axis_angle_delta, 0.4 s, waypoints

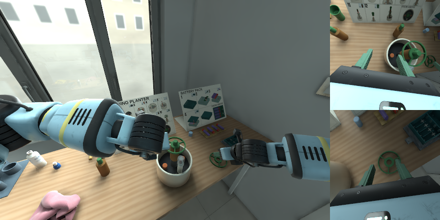R 557 -291 83, 57 6 -82, 9 -100 0, 58. L 475 54 224, 53 9 -85, 18 -98 1, 68. Base. Camera 189 0 567, 86 0 -52, 0 -100 0

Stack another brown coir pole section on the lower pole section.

right position: 0.0 0.0 0.1
left position: -0.8 15.0 -5.3; rotation: 0.09 0.38 -0.92 2.9
base: 0.0 0.0 0.0
